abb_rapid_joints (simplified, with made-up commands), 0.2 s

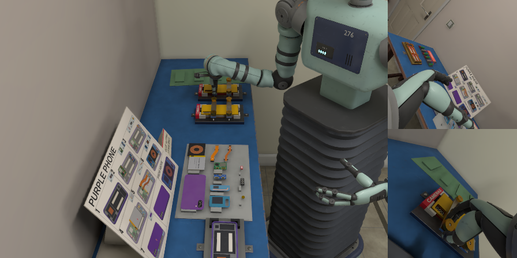R joints -8 4 37 115 25 -141 136, 162 -526 874, 0 0 -100, -65 -76 0, 28, tips 10 19 104, 20 60 105, 6 59 105. L joints 9 89 -38 112 30 30 131, 419 292 1108, 17 -98 6, -94 -15 29, 81, tips 13 10 103, 18 -89 104, 3 -89 105. Torso joints 357. Base. Camera 984 622 1688, -42 -69 -59, -83 55 -5
T_ROB_R: MoveAbsJ [-7.7,4.4,37.1,115.1,25.0,-140.9,136.4], v10, fine, tool0;
T_ROB_R: g_MoveTo 28.2;
T_ROB_R: Set_thumb [10.3,18.9,103.8];
T_ROB_R: Set_index [20.4,60.3,105.2];
T_ROB_R: Set_middle [5.7,59.2,104.7];
T_ROB_L: MoveAbsJ [8.8,89.5,-38.2,112.0,30.1,30.4,131.5], v10, fine, tool0;
T_ROB_L: g_MoveTo 80.6;
T_ROB_L: Set_thumb [12.7,10.3,103.3];
T_ROB_L: Set_index [17.8,-89.0,104.3];
T_ROB_L: Set_middle [3.4,-89.5,105.3];
Set_torso [356.6];
Set_base [0.0,0.0,0.0];

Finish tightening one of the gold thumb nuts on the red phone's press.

T_ROB_R: MoveAbsJ [-18.5,11.8,28.3,119.7,30.1,-130.3,127.2], v300, fine, tool0;
T_ROB_R: g_MoveTo 34.0;
T_ROB_R: Set_thumb [12.1,16.2,103.8];
T_ROB_R: Set_index [20.6,62.5,105.2];
T_ROB_R: Set_middle [5.5,63.4,104.6];
T_ROB_L: MoveAbsJ [8.6,89.6,-38.0,112.2,30.3,30.4,131.4], v10, fine, tool0;
Set_base [0.0,0.1,0.0];
